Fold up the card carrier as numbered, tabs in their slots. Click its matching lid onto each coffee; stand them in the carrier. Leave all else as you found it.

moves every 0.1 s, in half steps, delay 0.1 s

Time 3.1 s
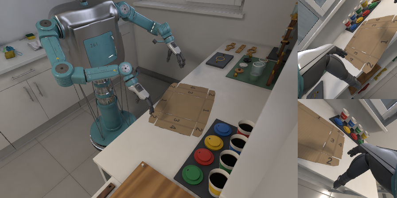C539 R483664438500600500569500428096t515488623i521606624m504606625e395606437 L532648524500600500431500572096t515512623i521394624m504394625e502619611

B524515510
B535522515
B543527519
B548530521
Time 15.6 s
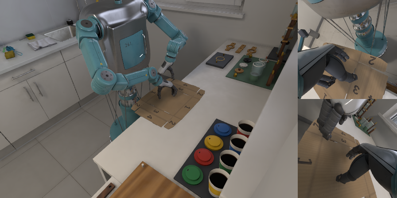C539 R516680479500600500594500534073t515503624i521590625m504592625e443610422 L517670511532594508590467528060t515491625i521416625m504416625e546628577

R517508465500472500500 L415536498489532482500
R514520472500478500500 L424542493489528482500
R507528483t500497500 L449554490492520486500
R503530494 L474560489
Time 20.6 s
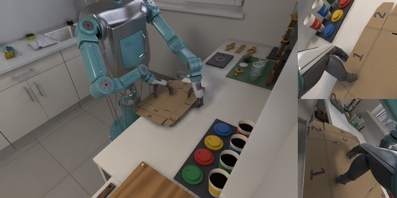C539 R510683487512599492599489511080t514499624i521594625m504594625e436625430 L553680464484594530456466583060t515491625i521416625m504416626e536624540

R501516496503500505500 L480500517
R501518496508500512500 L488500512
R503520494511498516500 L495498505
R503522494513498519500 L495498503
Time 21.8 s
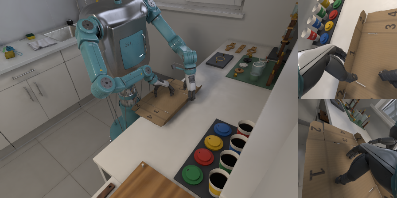C539 R511683487502600501599498510080t515498624i521594625m504593625e439621428 L545672472493594533479466592061t515491625i521414625m504416626e539628550

Rt502507501 L477512526502538500500i501506500
Rm500507501 L481522523502536500500
Rt502507501m500507501 L489522514502530502500
L497514507502522502500i501504500
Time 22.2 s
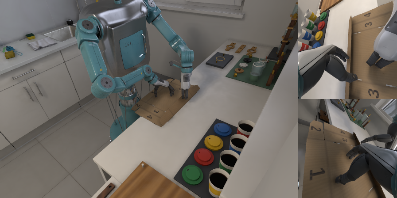C539 R511683487502600501599498510080t515499624i521594625m504593625e439621428 L540673478502594534504466594060t515491625i521416626m504416626e540629555

L501510504502518500500
L502508502504518501500
Rt502507501 L504508503504518501500i503504500
Rm501507501 L502508502504518503500
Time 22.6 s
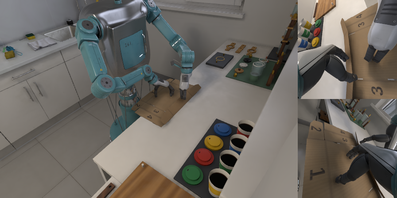C539 R511683487501600501599498510080t515499624i521594625m504594625e439621428 L540674478507594532517467593060t515491625i519416625m504416626e541628555

Rm501508501 L503508505504518503500i504504500
L502508502504520501500
L502508502504520501500
Rm500508501 L502508502504518501500
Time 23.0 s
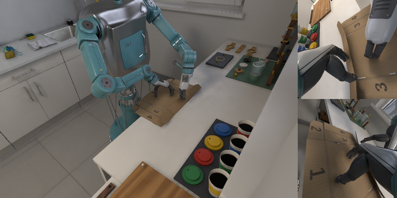C539 R511683487501600501599498510080t515499624i521594625m504594625e439621428 L541674477511594531529467590060t515491625i520416625m504416626e542627554

L501508504504518501500
L501508504504518501500
Rm500508501 L504510503504518501500i503503501
Rm500509501 L504510503504518501500
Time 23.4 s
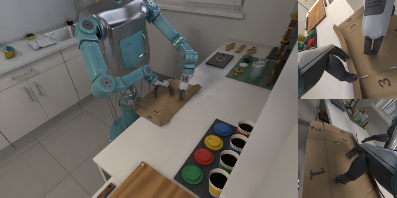C539 R511683487501600501599499510080t515499624i521594625m504594625e439621428 L542674477515594529540467586060t515491625i521417625m504416626e543626553

L504508503504518501500
L504510503504518501500i503502500
L504510503504518501500i503501500
L504510503504518501500
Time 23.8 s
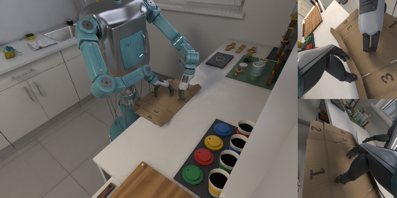C539 R511683487501600501599499510079t515500624i521594625m504594625e439621428 L543674476518595527550467580059t515491625i521417626m504416626e543624551

L504508503504518501500
L502508502504518499500i503500500
L502494523504518501500
L503464560502516502500
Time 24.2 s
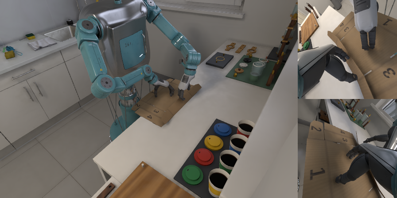C539 R511683487501600501599499510079t515500624i521594625m504594625e439621428 L543674475522595524560467573059t515491625i522417625m504416626e543623549

Rt502506501 L497452591499516504500i502499500
L486462603499520504500i499499500
R498512498t502501501i500504500m501514500 L470480604502524502500i497499500
R498492498m501515500e505488493 L454496601502528500500
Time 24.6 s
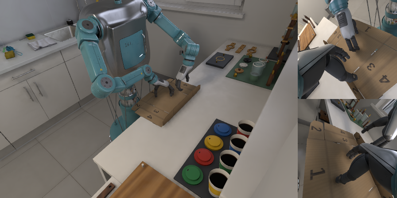C539 R511683487501600501599499510079t515500625i521594625m504594625e439621428 L542666491523595520570469565060t515491625i524417625m504416626e548624564

R504482489502490502500t500504500i500495500m500498500 L437506584502534500500
R511484474500474502500t499501499i500495500m499490499 L417512559502538500500
R514494460498464502500i500495500m499490500 L405518537502538500500
R515496454498460500500t499501499i500497500m500496500 L402522524500538500500
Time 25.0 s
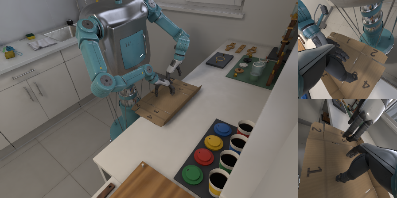C539 R511680484500600501598500518076t516503625i521593625m504597625e440616425 L529666509528595514583469546060t515491625i521416625m504416626e548626578

R517502456500460500500i500497500m500495500 L405524516499538496500
R516510458500464500500m500495500 L409528509494536489500
R512520468500474500500t500515500i500491500m500495500 L413532499491534484500
R505530483500486500500t500500501i500499500m500499500 L418538494489532482500
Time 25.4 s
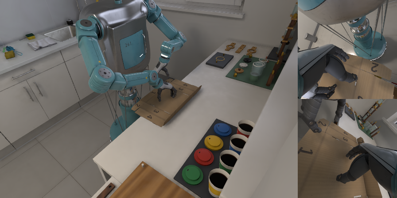C539 R515681475500600500589500545071t515504624i521590625m504591625e443605420 L509671512535594504591465522060t515491625i521416625m504416626e543631575

R501530496t500497500i500502500 L434548491491524484500
R496526497m500501500 L461560488494514491500
Rt499494500 L486554489
L497528493
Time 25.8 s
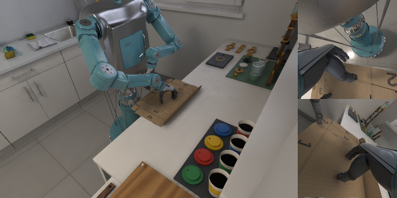C539 R516683473500600500586500551065t516508624i521588625m504588625e446603420 L496681510545589491589456508060t515491625i521416625m504416626e536637570

Rt499494500m500502501 L500508498500500500500
Rt498493500i500502500
Rm500503501
Rt498492500i500502500 L503500496
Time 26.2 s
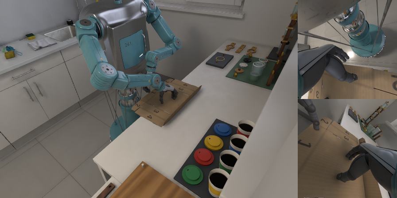C539 R516683473500600500586500551066t516507625i521588625m504588625e446603420 L495685509545589491589456508060t515491625i521416625m504416626e535637570

Rt498492499m500504501 L515500487
Ri500499500m500505501 L525496478
Rt497491499i500499500 L522482482
L514466489
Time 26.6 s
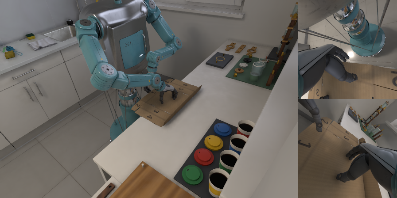C539 R517683473500600500586500551067t516507624i521590625m504587625e446603420 L498685507545589491589456508060t515491625i521416625m504416626e536636569

Rt497491499m500506501 L512456488502500502500
Rt497490499 L518456483505498507500m499503499
Rm500507501 L525460478508490512500m499504499
L531466475510480514500m499505499
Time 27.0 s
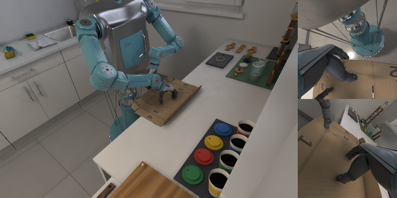C539 R516683473501600500586499551071t515503624i521590625m504588625e445603420 L500677505543590493590458507062t515491625i521416625m505413626e538634566

Rt498496499 L536474472509472516500
Rt499498500 L541484469510466514500m498505499
Rt499499500m499507501 L541498469506462509500m498505499
Rt500500501i500498500 L536508472501462504500m499505500
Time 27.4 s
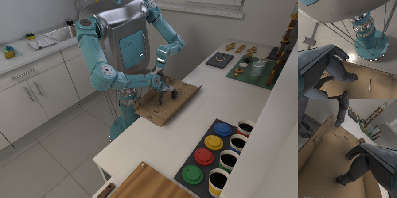C539 R516683473501600500586499551075t514499624i521590625m504588625e445603420 L506671501533594506592466520061t515491625i521416625m505414625e540632563

Rt500501500m499507502 L529518477500462500500m499506500
Rt500502500 L523522484500466498500
L514516490500476498500
Rt501503501 L509510496498484498500
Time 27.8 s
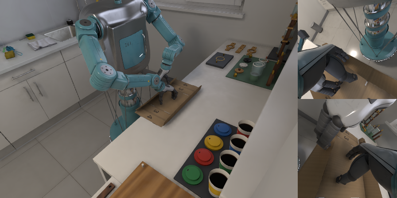C539 R516683473501600500586499551074t514500624i521590625m504589625e445603420 L511674497529595515585468541059t515491625i521416625m504417625e539633563

Rt501503501 L509508498498488498500m498502500
Rt501504501i500501500 L508506500500488498500m498501500
L508506500500490498500
Rt502505500 L506506499500490498500m497500501
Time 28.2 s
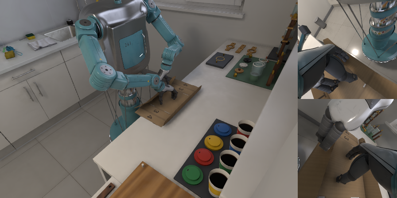C539 R516683473501600500586499551073t514501624i521589625m504590625e445603420 L511674497526595517580469551059t515491625i521416625m505418624e538634565

L506506499500488498500
Rt502506500 L506506499500488498500
L507506497501490496500m497499502
Rt502507501 L507506497501490496500
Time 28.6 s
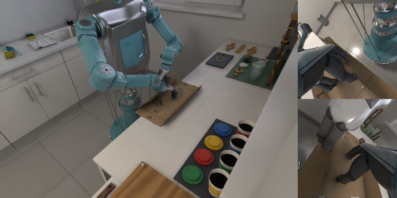C539 R516683473501600500586499551073t514502624i521589625m504590625e445603419 L510674497525595519577469556059t515491625i521416625m505418624e538634566

L506506499500488498500m497498502
Rt502508501 L508506500500488498500m497497501
Rt503508501 L508506500502490498500
L506508499502490498500m497497501
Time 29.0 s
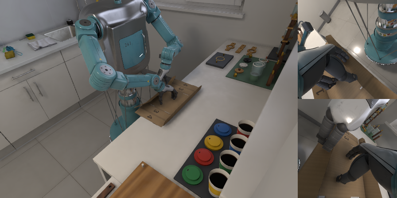C539 R516683473501600500586499551073t514502624i521589625m504590625e445603419 L510674497524595520573469561059t515491625i521416625m504418625e537635567

Rt503509501m500504502 L507508497500488498500m497497501
L506506499500488498500m497496501
L506506499501488496500
Rt503510500 L506506499503490496500m497495501
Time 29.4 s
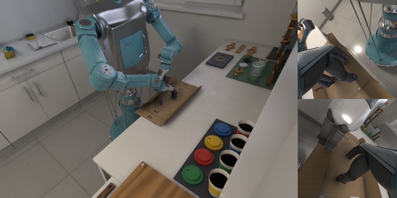C539 R516683473501600500586499551073t515502624i521589625m504591625e445603419 L510674498522595522569469566059t515491625i521416625m504417625e536636567

L506506499502490498500
Rm499503501 L510502502500492500500
Rt502509500 L525480517493502507500
L542456537486510511500m498496501
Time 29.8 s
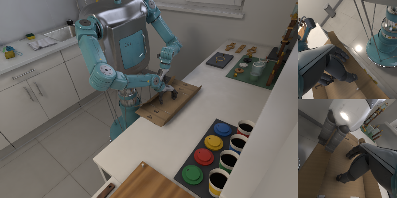C539 R516683473501600500586499551070t515504624i521589625m504591626e445603419 L510674498521595523565469569060t515491625i521416625m504416625e536636568

Rm499502501 L542456565483508515500
Rt502507501 L530472587485498513500m501501500
L520486598488490512500m502503499e499476634
Rt502505501 L513494600490486510500m502503499
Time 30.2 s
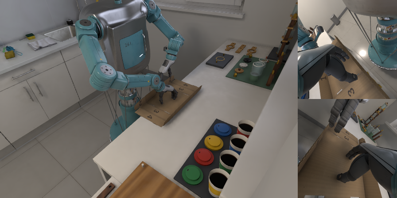C539 R516683473501600500586499551068t515507624i521589625m504590625e445603419 L517666510513599512569483570062t515491625i521416625m502412626e542632587

R494526499500502502500 L511498600490486510500
Rt502502500m499503501 L513502600490486510500m501501500
Rt502501500 L514510594490484510500
L513522582492486509500
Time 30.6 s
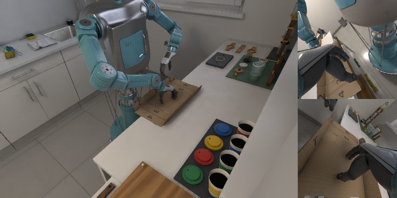C539 R516683473501600500586500551066t515508625i521589625m504589625e445603420 L519665531504600504562494578060t515491625i521416625m504415625e539620617

Rt502500501 L513548549495492505500
Rt502499501 L511570514
L507552497
Rt502498500 L503520496
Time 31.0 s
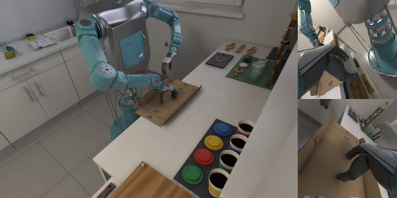C539 R516683473501600500586499551066t515508625i521589625m504589625e445603420 L521672542500600500557500582060t515491625i521416625m504415625e537609629

Rt502498500
Rt501497500
Rt501496500
hold
Rt501495500
Rm499505501 L503502496
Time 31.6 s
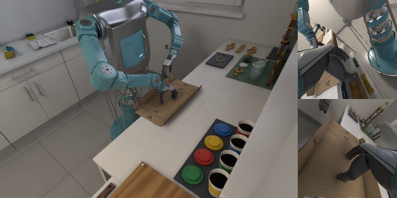C539 R516683473501600500586499551067t515507625i521589625m504588625e445603420 L521677542500600500557500582060t515491625i521416625m504415625e536610629

Rt501494500
hold
Rt501493500
Rm499506500
Rt501492499
Rm500506500 L512500492
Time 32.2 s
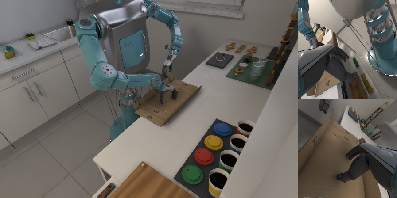C539 R517683473501600500586500551068t515507625i521589625m504589625e445603420 L522677542500600500557500582060t515491625i521416625m504415625e536611628

Rt501492499 L531500477
Rt501492499m500505501 L545500466
Rt501491500 L550500465
Rt501491500m500505501 L546498454
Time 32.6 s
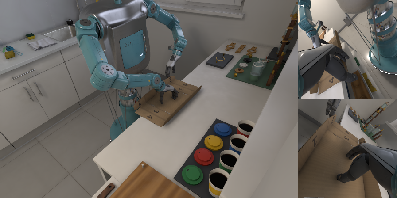C539 R517683473501600500586499551069t515506624i521589625m504590625e445603420 L528677537500600500557500582060t515491625i521416625m504415625e537614625

L540494430
Rt501491499 L523490413
Rt501492499 L497492408500500500500
Rm500503501 L476496414
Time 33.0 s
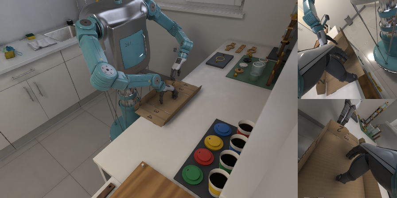C539 R517683473501600500586499551073t516502624i521590625m504591625e445603420 L535676522500600500557500582060t515491625i521416625m504416625e540622612

L464500422
Rt500497500i500499500 L450504441
Rt500499500m500502502 L433508469
Rt500502500 L434508491i500499500
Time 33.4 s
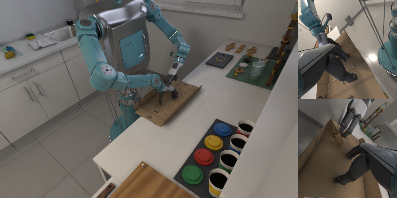C539 R517683473501600500586499551077t516498624i521590625m504591625e445603420 L526676508500600500557500582060t515491625i521416625m504416625e539631597

Rt499503500m500501502 L457506502
Rt499504501 L496484499
Rt499505501 L536448491500496500500
Rm500499501 L569434481500494500500
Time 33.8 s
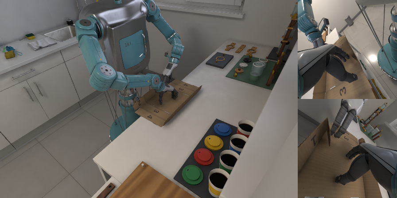C539 R516683473502600500586498551076t516499624i521589625m504592625e445603420 L520674508500600500557500582060t515491625i521416625m504416625e537633597

Rt499507500 L588446476500494502500
L600470477500494502500
Rt499508500m501498501 L607490476500494500500e525486468
Rt499509501 L609500474
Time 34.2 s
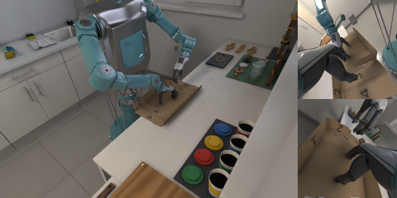C539 R516683473502600500586499551076t516500624i521589625m504592625e445603420 L538664503500600500553501585060t515491625i521416625m504416625e544628592

Rt499510501m501497502 L609504472500496500500
Rt498511501m500496502 L611504473500494500500
Rt498512501 L609504474500494498500
Rm500496501 L609508474500494498500
